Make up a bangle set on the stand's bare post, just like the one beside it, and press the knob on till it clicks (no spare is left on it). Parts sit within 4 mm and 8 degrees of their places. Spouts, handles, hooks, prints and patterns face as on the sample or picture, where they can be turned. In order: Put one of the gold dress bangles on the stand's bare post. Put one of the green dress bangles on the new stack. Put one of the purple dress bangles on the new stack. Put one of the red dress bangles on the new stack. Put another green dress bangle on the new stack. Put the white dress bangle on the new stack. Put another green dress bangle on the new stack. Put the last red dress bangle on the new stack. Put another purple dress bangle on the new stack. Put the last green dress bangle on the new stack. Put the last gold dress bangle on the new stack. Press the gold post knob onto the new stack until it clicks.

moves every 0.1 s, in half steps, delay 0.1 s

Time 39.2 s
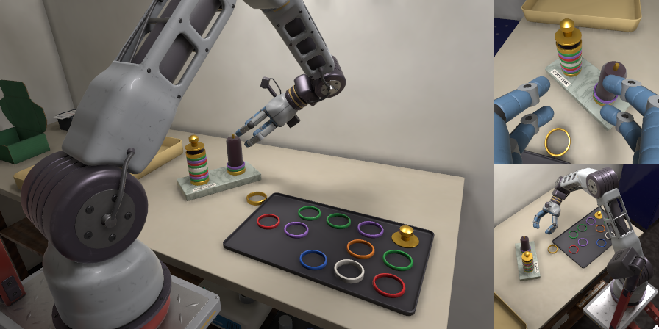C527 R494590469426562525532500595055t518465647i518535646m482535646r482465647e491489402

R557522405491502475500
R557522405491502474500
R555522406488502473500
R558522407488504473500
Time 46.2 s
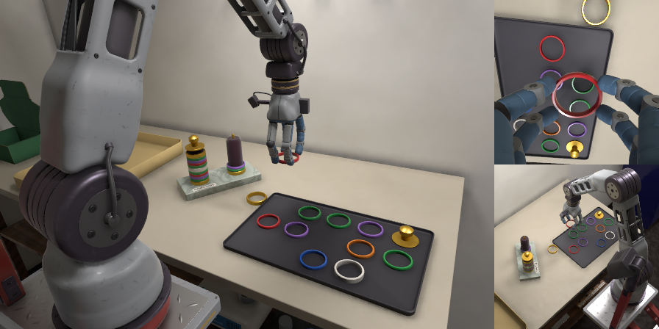C527 R511590442501600500542500591043t519471647i518530647m482529647r482471646e466469385

R438490599
R439492601
R440494598
R440494598
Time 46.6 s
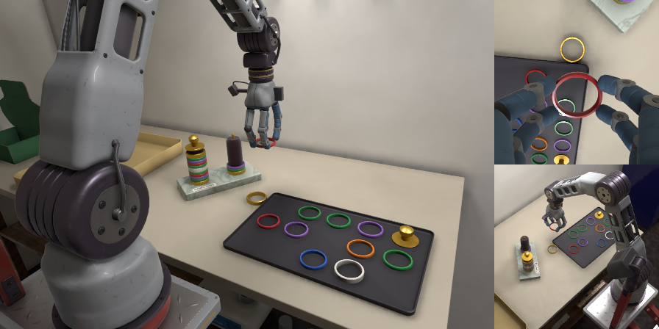C527 R500588459501600500542500591043t519471647i518530647m482529647r482471646e463471392

R440496598500498500500
R440498598
R444502592
R449502583
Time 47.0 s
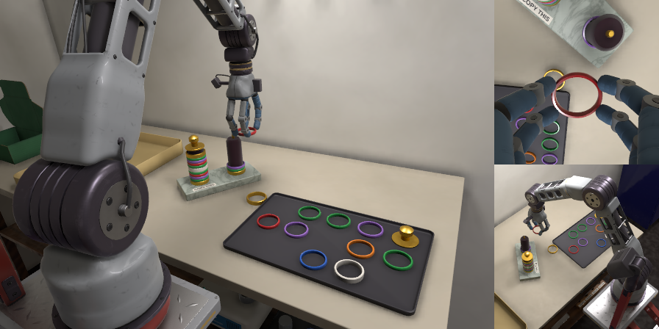C527 R487587481501600500541500591043t519471647i518530647m482529647r482471646e458478406

R464504562m500495498
R476502539
R489502516
R496500506
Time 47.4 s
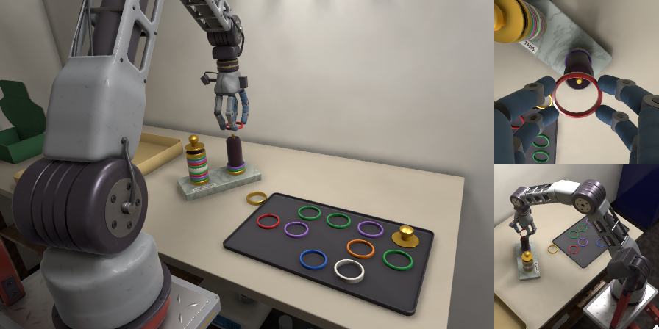C527 R480588492501600500541500591043t519471647i518530647m482529646r482471646e457482412

hold
hold
hold
R500508500
R498518501
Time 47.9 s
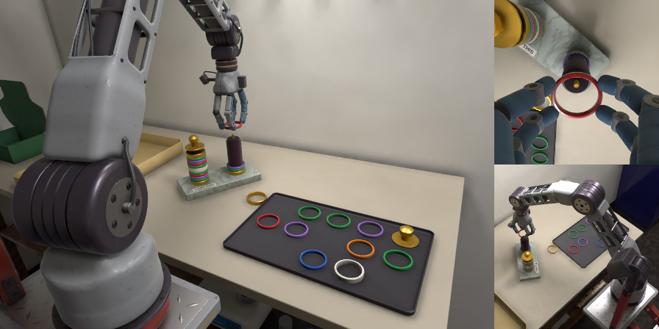C527 R480588493501600500541500591043t519471647i518530647m482529646r482471646e457482412

R498534501
R497548499
R499566498
R499576498
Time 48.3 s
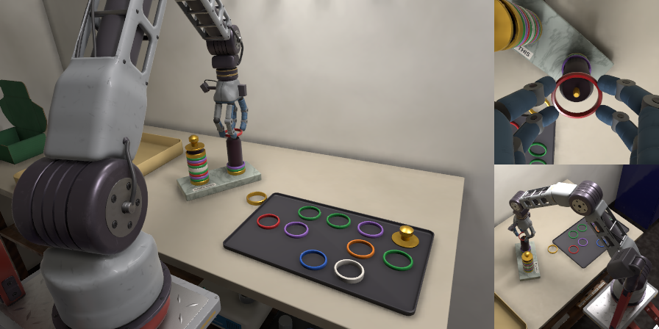C527 R479597493500600500541500591043t519471647i518530647m482529646r482471646e457485416

R500580500
R500578500
R500568500
R500556500
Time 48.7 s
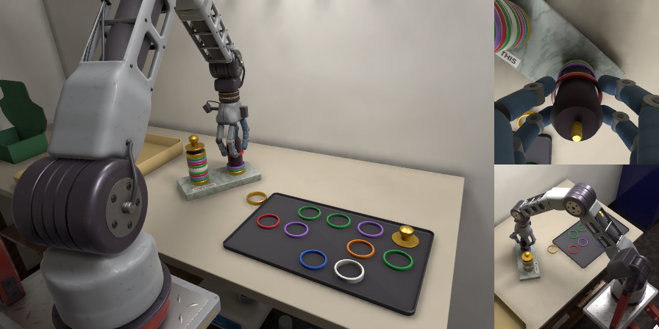C527 R479611493500600500541500591043t519471647i518530647m482529646r482471646e459490421

R500538500
R500524500
R500510500
hold
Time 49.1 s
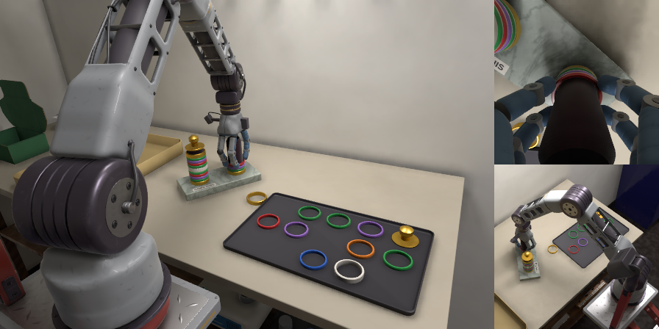C527 R479618493500600500541500591043t519471647i518530646m482529646r482471646e460494424

hold
Rt500502500i500498500m500498500r500501500
Rt500499500i500499500m500499500r500501500
Ri500501500m500501500r500499500
Rt500499500
Rt500499500i500502500m500501500r500498500
Rt500499500m500502500r500498500
Rt500498500i500503500m500503500r500497500
Ri500501500m500502500r500498500
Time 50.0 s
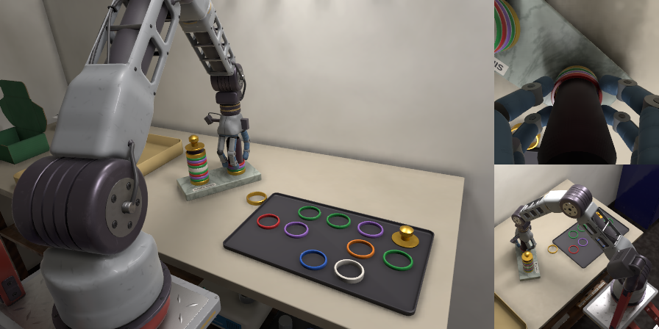C527 R479618493500600500541500591048t519469647i518532647m482532646r482469647e460494424

Rt500498500i500501500
Rr500499500
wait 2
R500484500t500498500i500502500m500503501r500498500
R500466500
R500434500m500502500r500498500
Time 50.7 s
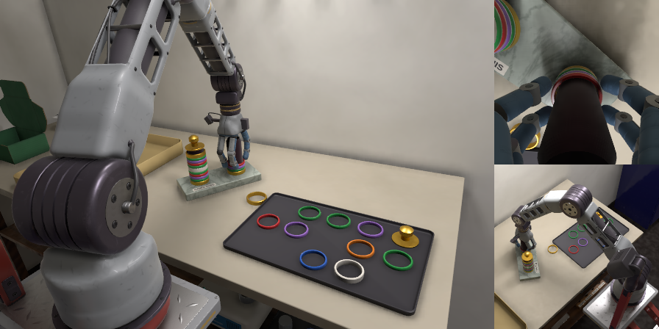C527 R479618493500600500541500591051t519466647i518533647m482533646r482467647e460494424

R500412500
R500392500
R505394496
R525416476498502501500
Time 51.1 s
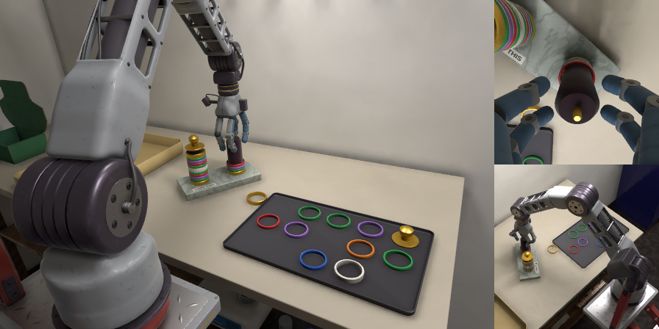C527 R479599493501600500541499591054t519465647i518535647m482535646r482465646e457484415

R548446451
R567482429
R572502420500504500500
R576520419
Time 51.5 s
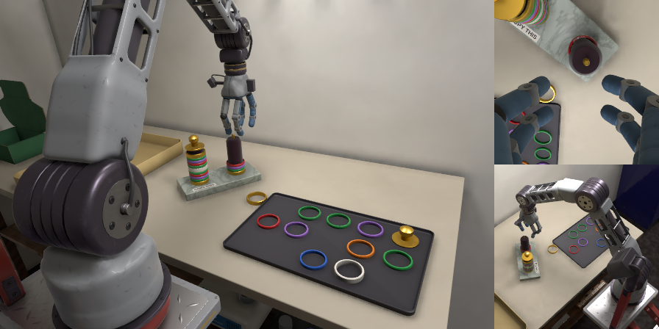C527 R489589482500600500542500591054t519465647i518535647m482535646r482465646e461478406

R576524419500504500500
R575530421500504500500
R572532420500506500500
R573536422500506500500
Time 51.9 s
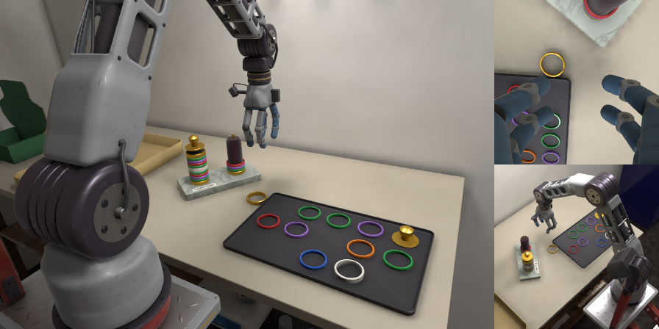C527 R504595467500600500545500589054t519465647i518535647m482535646r482465646e468476399

R573536422499506498500
R574538424499506498500
R571540423
R571542423500504500500
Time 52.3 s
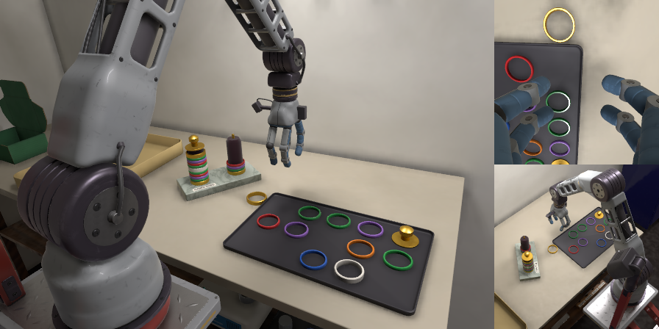C527 R519602451500600500549500587054t519465647i518535647m482535646r482465646e477477395

R569544424500506500500
R568546427
R566550427497504499500
R563550433499504498500
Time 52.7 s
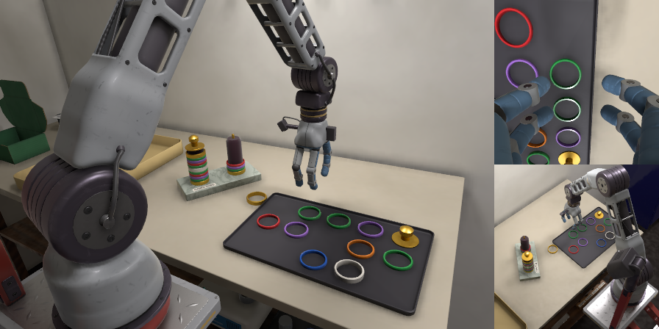C527 R533611436500600501551500586054t519465647i518535647m482535646r482465646e487481391

R554546444
R537536460500502500500
R523524477
R510512489
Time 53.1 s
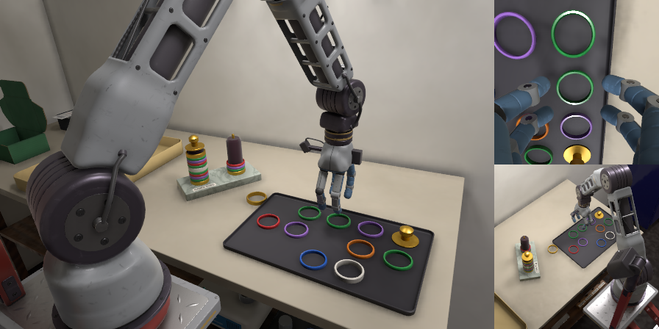C527 R543620426500600500553500585054t519465647i518535647m482535646r482465646e495485390

hold
hold
hold
R500508500
R500516500
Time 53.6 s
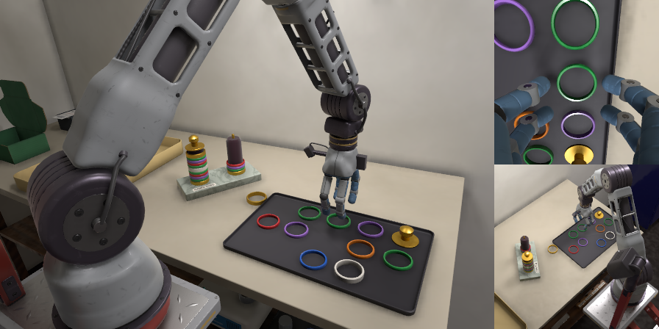C527 R544621425500600500553500585054t519465647i518535647m482535646r482465646e496485390

R500530500
R500538500
R500540500
R500532500
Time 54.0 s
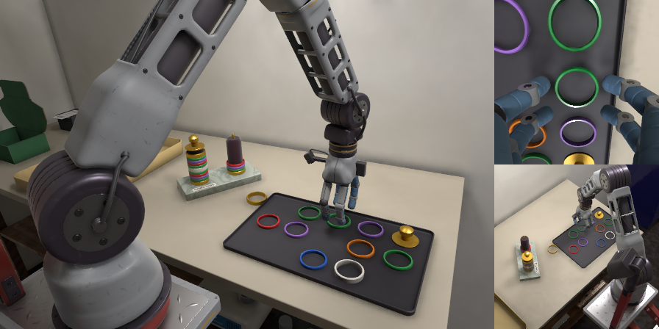C527 R544626425500600500553500585054t519465647i518535647m482535646r482465646e498488391

R500522500
R500514500
hold
hold
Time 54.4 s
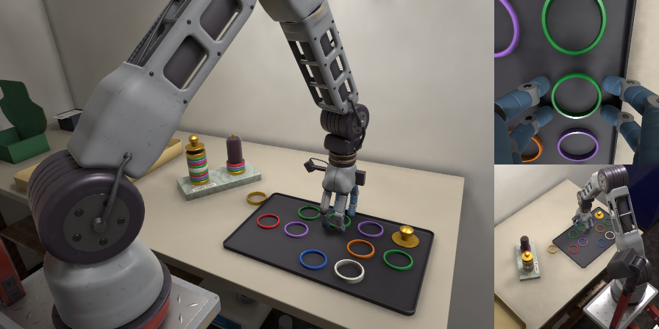C527 R544630425500600500553500585053t519465647i518534646m482535646r482465646e500491393

Rt500504499i500497500m500497500r500503500
Rt500505499i500495500m500496500r500505500
Rt500505500
Rt500504500m500496500r500505500
Ri500495500m500496500r500505500
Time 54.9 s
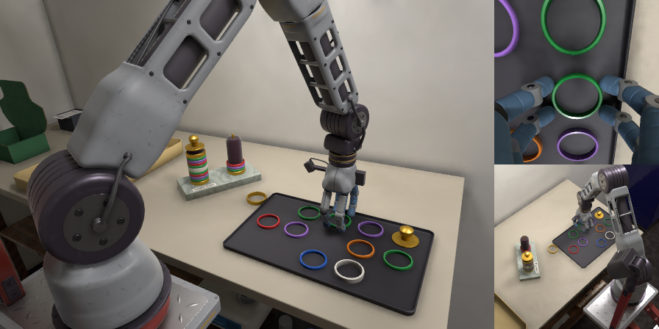C527 R544630425500600500553500585046t519470646i518532646m482532646r482468646e500491393

Rt500500501i500499500m500500501r500501500
Rt500503499i500495499m500495499r500504499
hold
Rt500504499r500504499
Rm500495500r500504500
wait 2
R499502498
R499496498
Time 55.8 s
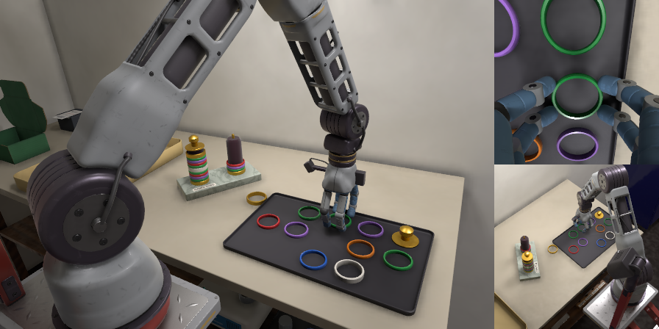C527 R544630425500600500553500585043t519471646i518530646m482531646r482470646e500491393

R498480501
R493458505
R484430518
R472410530500498500500
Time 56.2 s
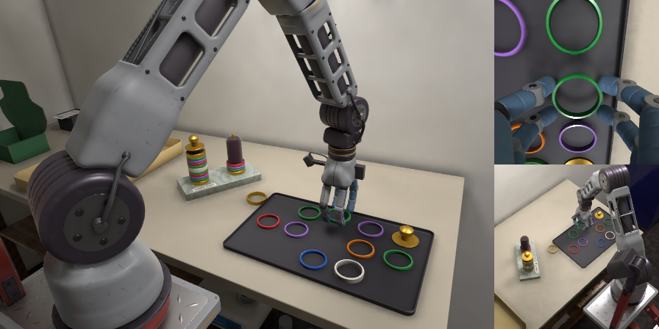C527 R543625426500600500553500585043t519471646i518530646m482531647r482470646e498488392

R459406546
R448414556500496500500
R439426566500496500500
R435434570500494500500
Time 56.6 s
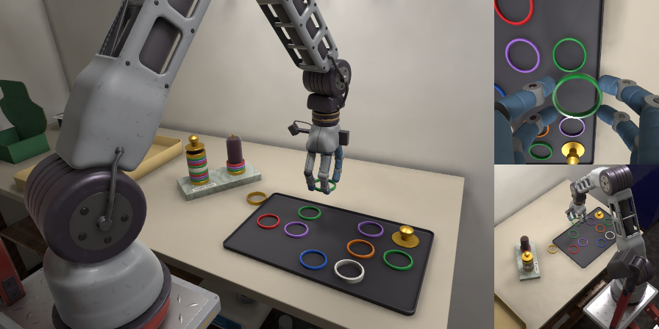C527 R534607435501600500551500586043t519471646i518530646m482531647r482470646e486479390

R431444576
R427450578499496503500
R426458580499494503500
R426464580500494500500
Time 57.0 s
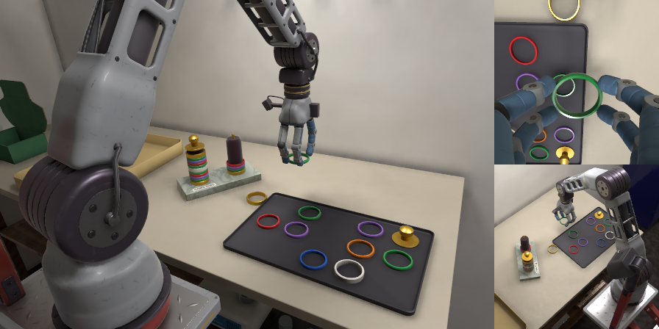C527 R518595452500600499548500588043t519471646i518530646m482531647r482470646e473475393

R425468583500494500500
R423472584
R421478585501496502500
R421482585503496501500
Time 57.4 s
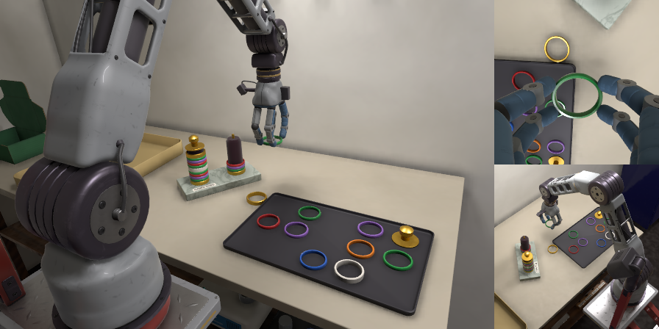C527 R505590466500600499546501589043t519471646i518530646m482531647r482470646e467475397

R421488585503494501500
R421494585500496500500
R426498580500496500500
R434502573
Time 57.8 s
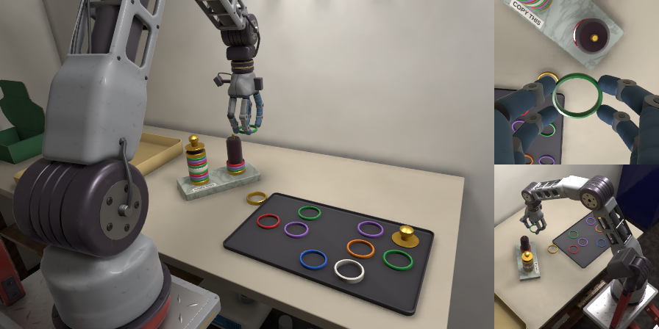C527 R487588485500600499543500590043t519471646i518530646m482531647r482470646e459479408

R451502552
R467502534
R485500515
hold
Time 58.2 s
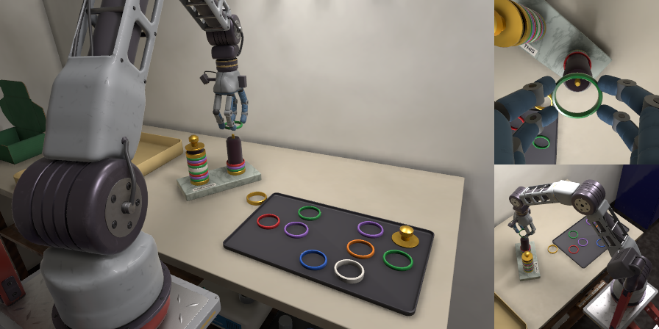C527 R479588493500600500542500591043t519471646i518530646m482531647r482470646e457482412

hold
R502506499
R500516500500498500500
R500532500
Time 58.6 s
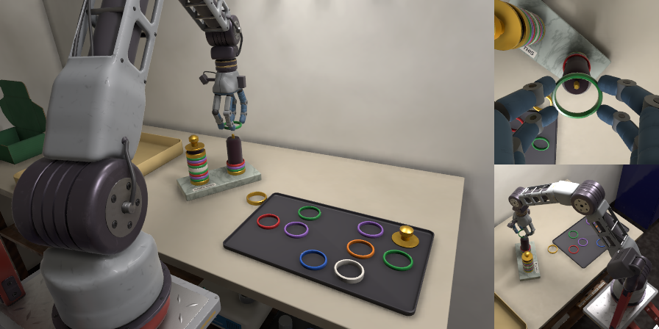C527 R479588493500600500542500591043t519471646i518530646m482531647r482470646e456482412

R499546498
R499562498
R500572500
R500576500
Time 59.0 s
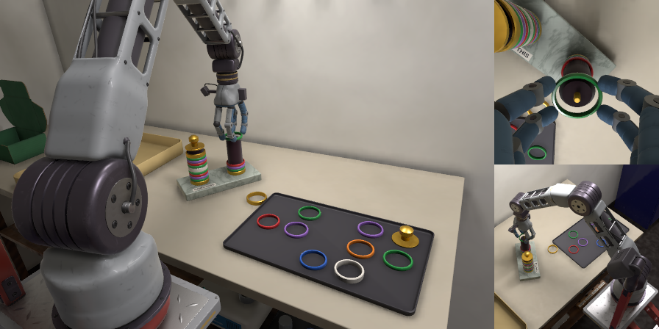C527 R479598493500600500542500591043t519471646i518530646m482531647r482470646e457485416

R499576498
R500564500
R500552500
R500534500
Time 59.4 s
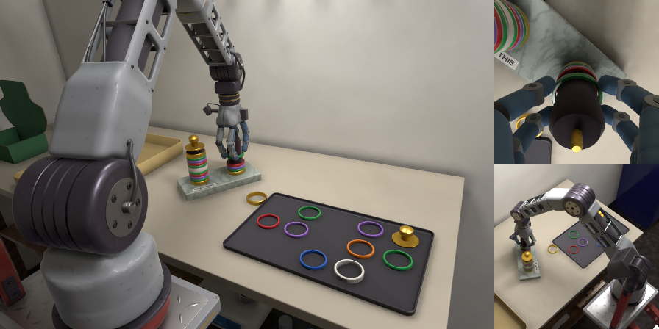C527 R479612493500600500542500591043t519471646i518530646m482531647r482470646e459491421

R500522500
R500510500
hold
hold
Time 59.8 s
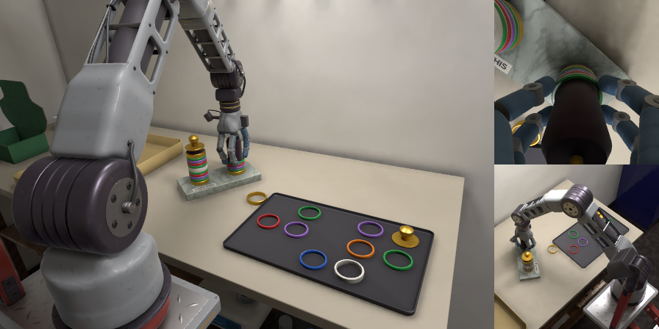C527 R479616493500600500542500591043t519471646i518530646m482531647r482470646e460493424

Rt500502500i500498500m500497500r500502500
Rt499500500i500499500m500499500r500501500
Rt500499500i500501500m500501500r500499500
Ri500501500m500501500
Rt500499500i500502500m500501500r500499500
Rt500499500m500502500r500498500
Rt500498500i500502500
Ri500501500
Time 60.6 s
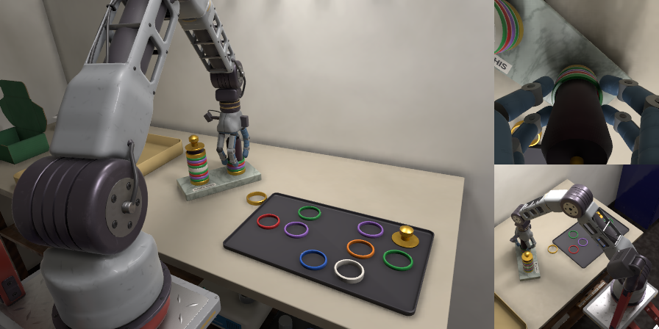C527 R479616493500600500542500591048t519469647i518532646m482533647r482468647e460493424

Rr500499500
Rt500499500
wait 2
R500484500t500498500i500502501m500502500r500497500
R500464500
R500430500t500498500r500498500
